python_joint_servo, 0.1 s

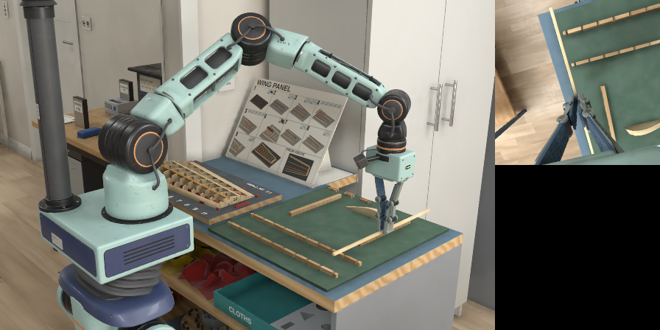R joints -4 57 -55 86 49 64 -61, 523 -275 92, 0 0 -100, -1 100 0, 5. Torso joints 430. Base. Camera -592 -1081 701, 62 72 -33, 76 -65 -1
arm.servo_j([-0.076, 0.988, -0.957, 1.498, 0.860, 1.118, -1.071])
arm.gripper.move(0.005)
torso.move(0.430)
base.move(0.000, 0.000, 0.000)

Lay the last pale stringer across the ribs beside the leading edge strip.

arm.servo_j([-0.149, 0.927, -0.965, 1.571, 0.828, 1.101, -1.089])
arm.gripper.move(0.000)
